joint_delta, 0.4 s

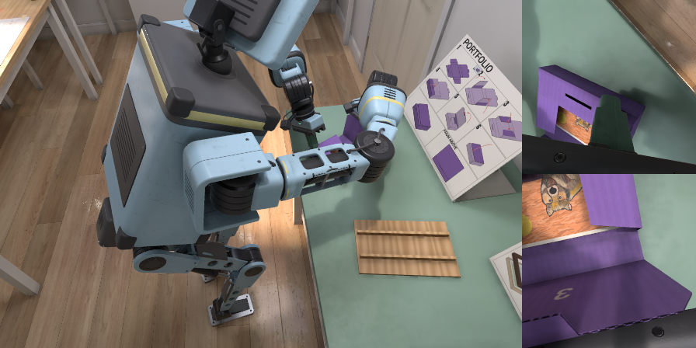R joints 110 6 -85 61 91 -94 43, 549 -12 20, -25 3 -97, -20 98 8, 0. L joints 113 27 -96 123 66 -60 113, 392 -29 44, 10 -46 -88, -19 86 -47, 0. Torso joints 329. Base. Camera -14 -711 918, 19 60 -78, 92 -38 -6

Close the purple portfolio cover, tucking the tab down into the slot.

R493528498560470539528500 L493496492489495500497501 B500500500
